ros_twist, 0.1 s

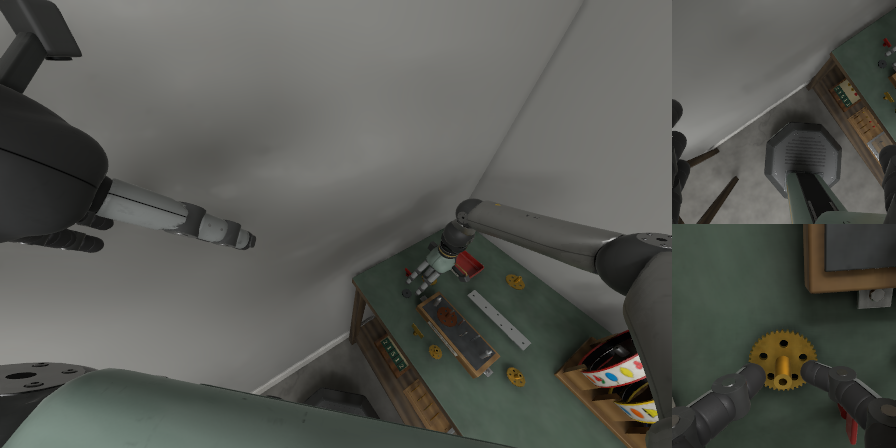R 580 -264 38, 0 0 -100, -64 77 0, 23, tips 0 -22 145, 23 94 136, 0 19 147, -23 94 136. L 244 195 593, 42 0 -91, 0 -100 0, 126, tips 0 76 145, 23 -74 147, 0 -74 147, -23 -74 147. Base. Camera 132 12 753, 66 10 -74, 15 -99 0

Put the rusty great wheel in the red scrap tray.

right_twist: {linear: {x: -0.010, y: -0.002, z: 0.060}, angular: {x: 0.00, y: 0.00, z: 0.00}}
right_gripper: {position: 0.024}
right_thumb: {thumb_x: 0.000, thumb_y: 0.000, thumb_z: 0.000}
right_index: {index_x: 0.000, index_y: 0.010, index_z: -0.011}
right_middle: {middle_x: 0.000, middle_y: 0.000, middle_z: 0.000}
right_ring: {ring_x: 0.000, ring_y: 0.006, ring_z: -0.011}
left_twist: {linear: {x: 0.000, y: 0.000, z: 0.000}, angular: {x: 0.00, y: 0.00, z: 0.00}}
left_gripper: {position: 0.126}
left_thumb: {thumb_x: 0.000, thumb_y: 0.000, thumb_z: 0.000}
left_index: {index_x: 0.000, index_y: 0.000, index_z: 0.000}
left_middle: {middle_x: 0.000, middle_y: 0.000, middle_z: 0.000}
left_ring: {ring_x: 0.000, ring_y: 0.000, ring_z: 0.000}
cmd_vel: {linear: {x: 0.000, y: 0.000}, angular: {z: 0.00}}
